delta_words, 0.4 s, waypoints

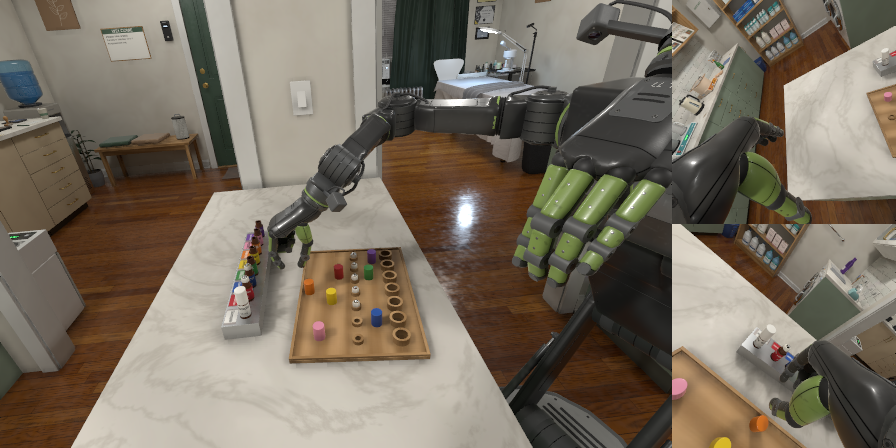R -118 405 592, -5 100 -1, -99 -5 -13, 13, tips 15 27 124, 15 67 125, 7 43 73, -10 42 63, -22 40 57. L 206 176 269, 0 100 0, 91 0 41, 96, tips 15 12 123, 21 -106 124, 4 -106 125, -13 -107 122, -28 -104 102. Base. Camera 511, -3 48 88, 100 6 0

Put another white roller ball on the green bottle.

R right 126 down 49 near 33 cw 1 open 1t500500500i500500500m500500501r500498503l501499502 L right 0 B500500500
